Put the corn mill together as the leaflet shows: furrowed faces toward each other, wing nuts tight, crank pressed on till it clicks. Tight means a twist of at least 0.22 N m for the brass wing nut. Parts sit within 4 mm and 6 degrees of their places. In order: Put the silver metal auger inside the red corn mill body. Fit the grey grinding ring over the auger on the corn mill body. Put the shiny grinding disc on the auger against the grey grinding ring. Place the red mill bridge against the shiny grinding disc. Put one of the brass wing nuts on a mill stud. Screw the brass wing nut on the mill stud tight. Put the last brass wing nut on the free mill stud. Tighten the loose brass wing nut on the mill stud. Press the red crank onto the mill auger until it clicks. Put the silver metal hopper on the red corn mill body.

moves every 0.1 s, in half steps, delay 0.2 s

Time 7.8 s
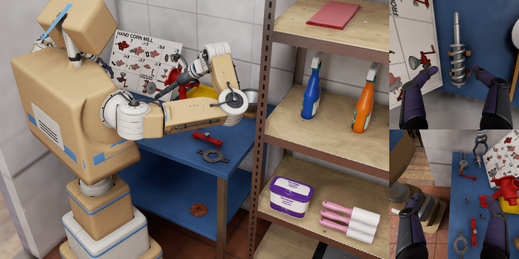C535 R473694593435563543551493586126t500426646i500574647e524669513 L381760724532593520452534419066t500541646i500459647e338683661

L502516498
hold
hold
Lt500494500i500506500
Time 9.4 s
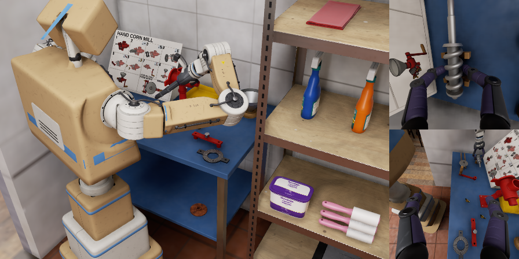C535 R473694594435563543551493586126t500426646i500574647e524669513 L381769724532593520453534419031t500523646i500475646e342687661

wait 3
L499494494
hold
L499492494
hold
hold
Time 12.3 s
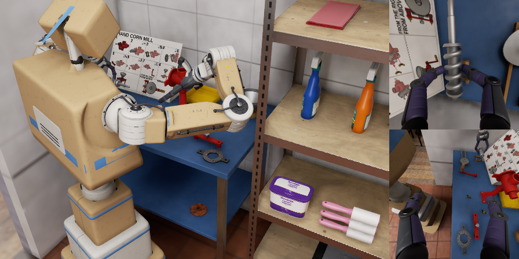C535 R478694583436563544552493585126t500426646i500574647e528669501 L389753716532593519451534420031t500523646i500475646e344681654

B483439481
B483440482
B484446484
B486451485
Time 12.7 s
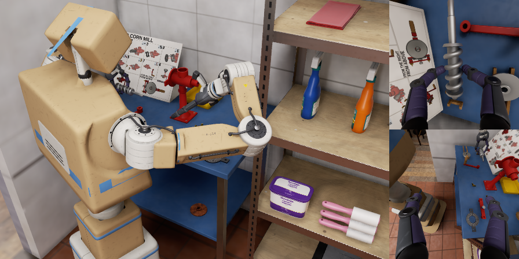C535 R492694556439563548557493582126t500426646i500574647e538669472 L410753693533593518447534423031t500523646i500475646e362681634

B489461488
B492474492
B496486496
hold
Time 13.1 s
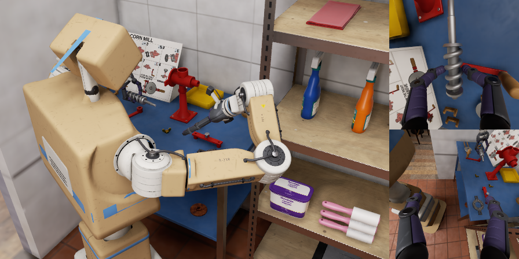C535 R502694532441563550560493580126t500426646i500574647e544669447 L427753673534593517443534425031t500523646i500475646e376681616

hold
hold
hold
hold
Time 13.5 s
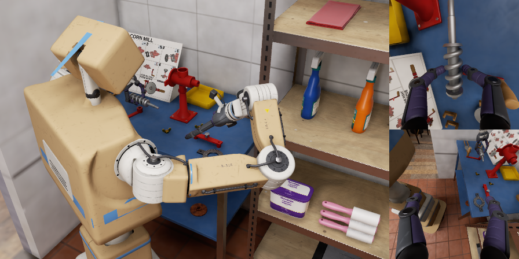C535 R504694529441563551561493579126t500426646i500574647e545669443 L429754670534593516443534425031t500523646i500475646e378681613

hold
hold
hold
hold
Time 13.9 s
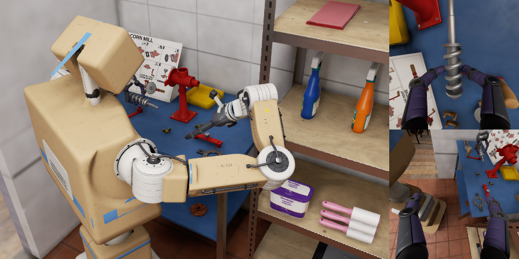C535 R504694529441563551561493579126t500426646i500574647e545669443 L429753670534593516443534425031t500523646i500475646e378681613

L496490498502500498500
L489472511511500493500
L479454526520500486500
L471442547529498477500
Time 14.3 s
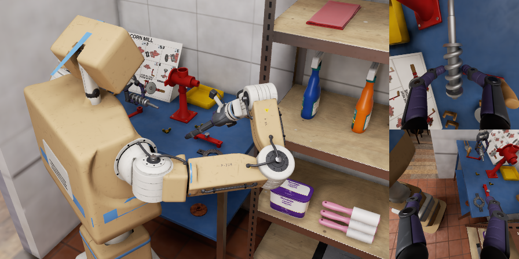C535 R504694529441563551561493579126t500426646i500574647e545669443 L429753670534592517443535425031t500523646i500475646e377681613

L467438563533498474500
L469442565535498474500
L477450558535498474500
L485458547533498475500
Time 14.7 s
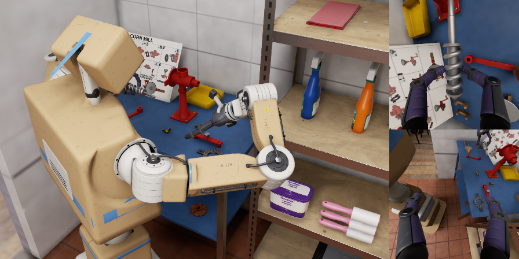C535 R503694529441563551561493579126t500426646i500574647e545669443 L424743681547582534450556434031t500523646i500475646e364677610

L490464539532498479500
L492470533532498479500
L499472528533498477500
L506474523535496478500
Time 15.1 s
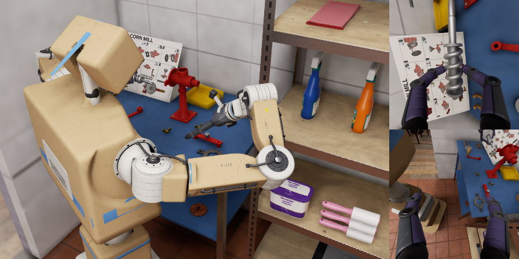C535 R504694529441563551561493579126t500426646i500574647e545669443 L421734693559562551462577449031t500523646i500475646e357674607

L514478516537496476500
L524484505539494474500
L531488495541494472500
L542492483541494472500
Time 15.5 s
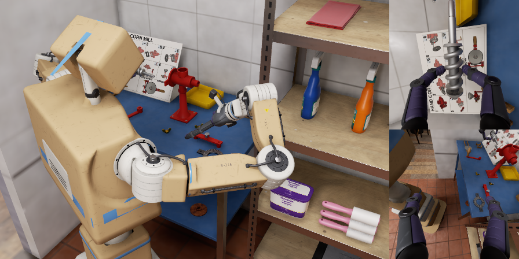C535 R504694529441563551561493579126t500426646i500574647e545669443 L423729699567538564477593470031t500523646i500476646e356679605

L553496474541492474500
L552498468534492480500
L548502465526494483500
L535500472519496488500
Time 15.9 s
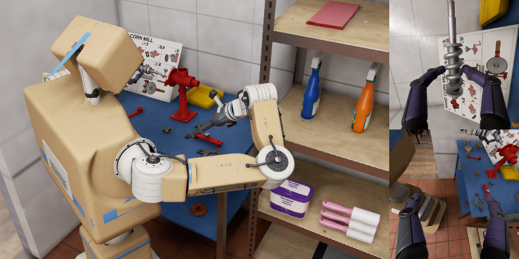C535 R504694529441563551561493579126t500426646i500574647e545669443 L432728697567504574497600498031t500523646i500476646e361697601

L522496480513498491500
L512496485
L505494492
L502494496502500498500
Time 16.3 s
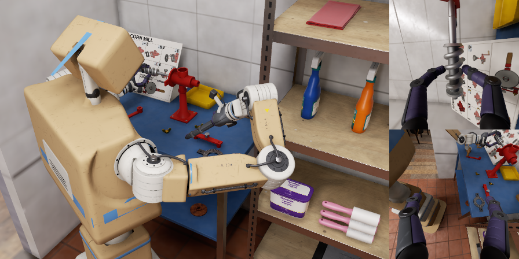C535 R504694529441563551561493579126t500426646i500574647e545669443 L440728692565486575506599513031t500524646i500476646e369709597

hold
L500496496500500500500
L498494496
hold
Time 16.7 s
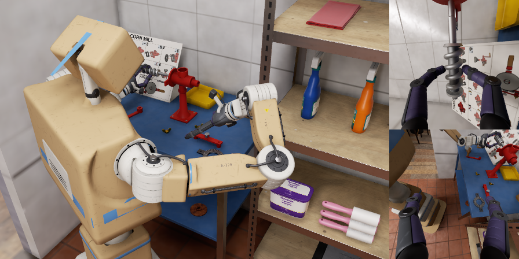C535 R504694529441563551561493579126t500426646i500574647e545669443 L441729691564484575508599514031t500524646i500476646e371710596

L503492494
L518492486500502500500
L535492476502504500500
L546492471502506500500e516502504
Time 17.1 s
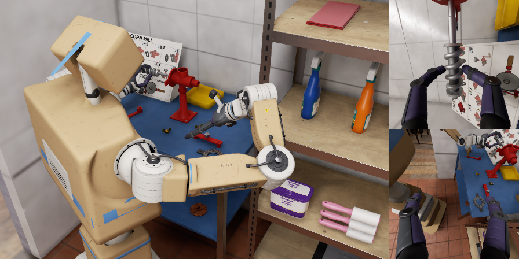C535 R504694529441563551561493579126t500426646i500574647e545669443 L441728691564485575507599514031t500524646i500476646e370710596

L548492469e518504504
L550490467e520508500
L552494466e523512496
L541494472e522512498
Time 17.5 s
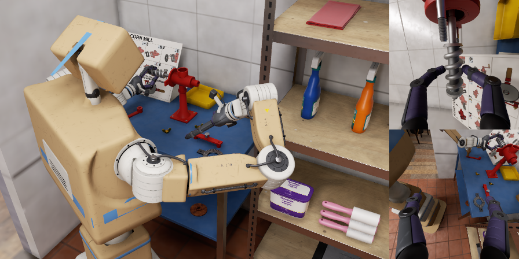C535 R504694529441563551561493579126t500426646i500574647e545669443 L450728686567485573508599514031t500524646i500476646e372710597

L533494477
L528492479
L531492477
L530492479
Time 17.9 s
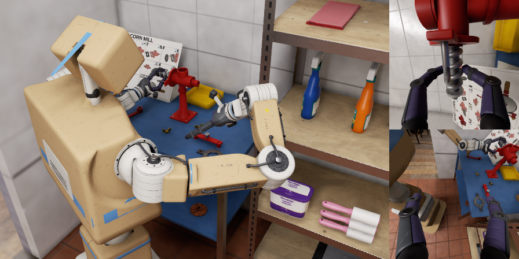C535 R504694529441563551561493579126t500426646i500574647e545669443 L459728680566485573507599514031t500524646i500476646e375713596

L526490481
L515490488
hold
L500490496
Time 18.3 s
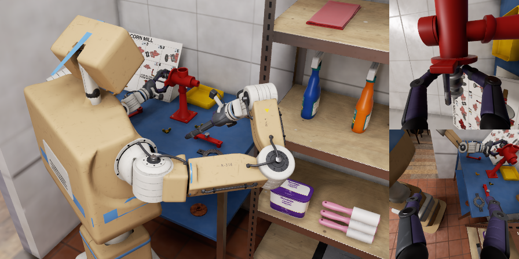C535 R504694529441563551561493579126t500426646i500574647e545669443 L466728677567485573507599514031t500524646i500476646e378714595

hold
L500494496t500478492i500529487
L498494498t500492498i500510497
Lt500501500i500499500
L496496500t500502500i500496500
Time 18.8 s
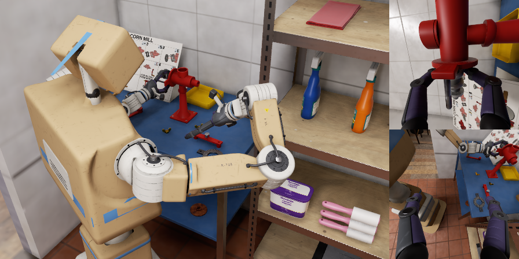C535 R504694529441563551561493579126t500426646i500574647e545669443 L466728676567485573507599514032t500525646i500477646e379715595

Lt500503499i500494500
L496498500t500507499i500489501
L492498501t500506499
L473498511
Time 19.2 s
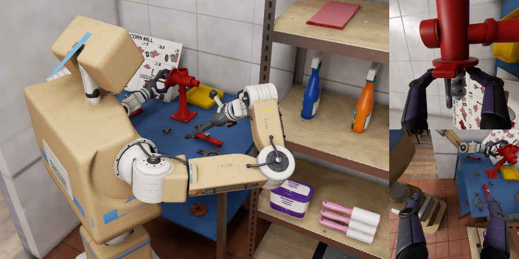C535 R504694529441563551561493579126t500426646i500574647e545669443 L466728677567484573508599514040t500531647i500474646e379714595

L451498525t500501500
L442498530t500499500
L442496530
L464496514
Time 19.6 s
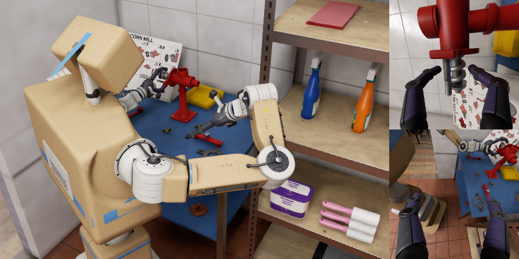C535 R504694529441563551561493579126t500426646i500574647e545669443 L461728680567485573508599514054t500537646i500466647e376713595

L488494503
hold
Lt500494500i500506500
Lt500488500i500512500
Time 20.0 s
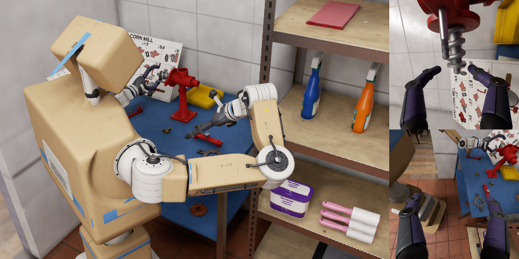C535 R504694529441563551561493579126t500426646i500574647e545669443 L453728684567485573508599514054t500536646i500466647e373711596

Lt500488500i500512500
Lt500488500i500512500
Lt500488500i500512500
Lt500498500i500504499
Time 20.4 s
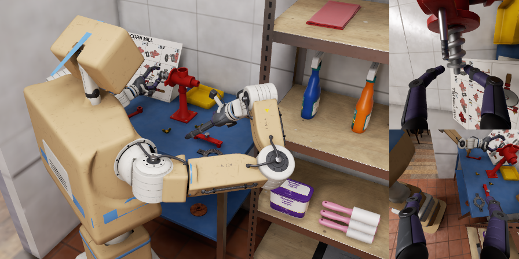C535 R504694529441563551561493579126t500426646i500574647e545669443 L453728684567485573508599514034t500526646i500475647e373711596

Lt500497498i500507497
Lt500497498i500506497
L503496494t500498499i500502499
L515496488t500498500i500501500
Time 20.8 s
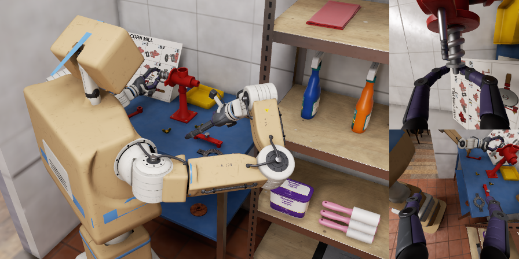C535 R504694529441563551561493579126t500426646i500574647e545669443 L453728684567485573508599514017t500519646i500485646e373711596

L531494477t500498500
L539494472
L539494474t500497499i500502500
L537496476
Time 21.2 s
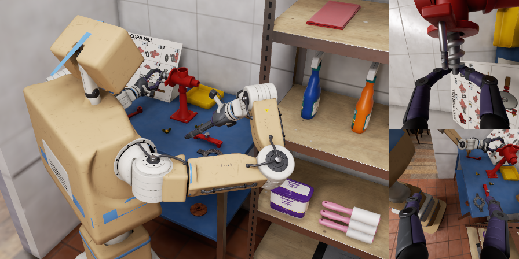C535 R504694529441563551561493579126t500426646i500574647e545669443 L456728682567485573508599514013t500517645i500488645e374712596

L530496479i500501500
L526494481i500501500
L520494486i500502500e516500504
L509494491
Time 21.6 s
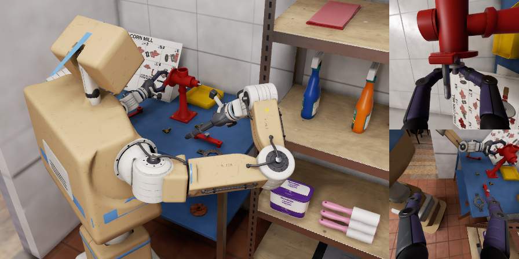C535 R504694529441563551561493579126t500426646i500574647e545669443 L464728678567485573508599514012t500516645i500488645e378714595

Lt500497500
L501496494t500496499i500503499
Lt500495498i500504498
Lt500496499
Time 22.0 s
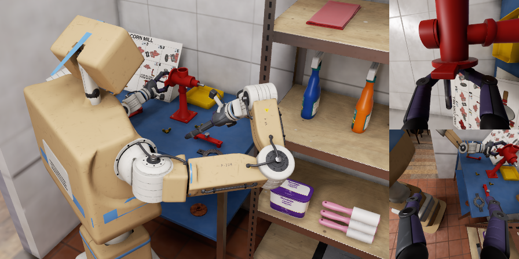C535 R504694529441563551561493579126t500426646i500574647e545669443 L466728676566485573508599514011t500517645i500489645e379714595

L500494496t500499500i500501500
Lt500502500i500498500
L498496498t500504500i500496500
L496496498t500505500i500494500
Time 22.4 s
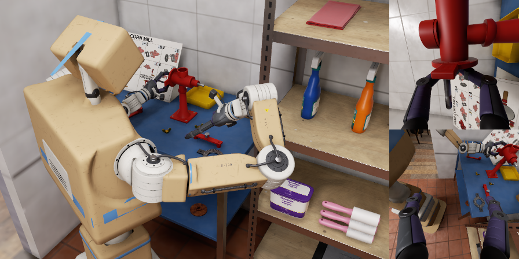C535 R504694529441563551561493579126t500426646i500574647e545669443 L466728676566485573507599514011t500517646i500489645e379714595

L494496499t500507500i500489501
L487496505t500507501i500489502
L464496518t500504500i500494501
L445496528t500499500i500498501
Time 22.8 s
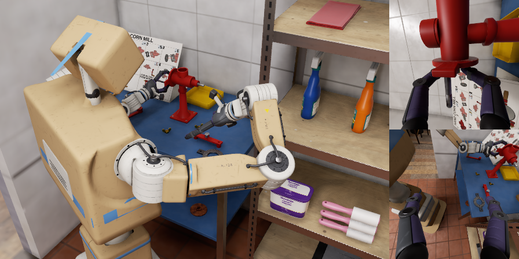C535 R504694529441563551561493579126t500426646i500574647e545669443 L466728677567484573508599514026t500523646i500481645e379714595

L455496521
L479496508
hold
hold
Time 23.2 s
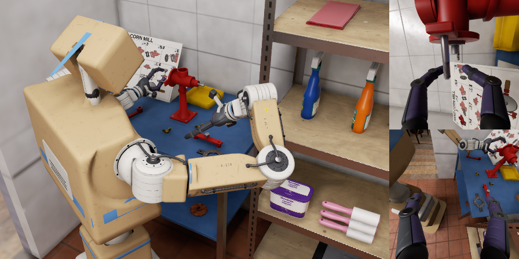C535 R503694529441563551561493579126t500426646i500574647e545669443 L457728682567485573508599514030t500524646i500477647e375712596

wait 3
Lt500507503i500493502
Lt500524505i500476504
Lt500539502i500461502
Lt500538498i500459498
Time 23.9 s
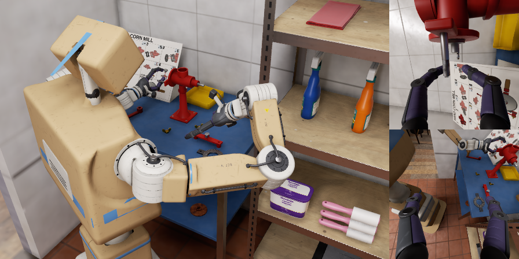C535 R504694529441563551561493579126t500426646i500574647e545669443 L457728682567485573508599514033t500525647i500476647e375712596

Lt500526496i500471496
Lt500513496
Li500495498
Lt500502499
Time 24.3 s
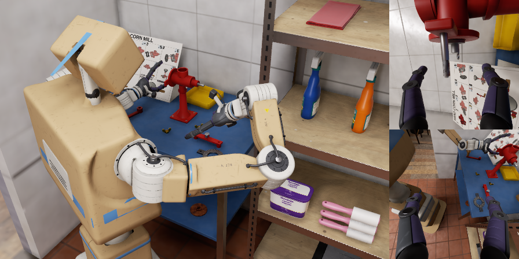C535 R504694529441563551561493579126t500426646i500574647e545669443 L457728682567485573508599514122t500569648i500431649e375712596

B500499501
B504494510
B510485526
B515476540
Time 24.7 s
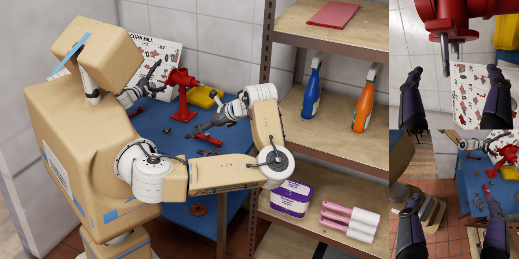C535 R504694529441563550561493579126t500426646i500574647e545669443 L457728682567485573508599514126t500575646i500426647e375712596

B517473544
B513479535
B507488520
hold
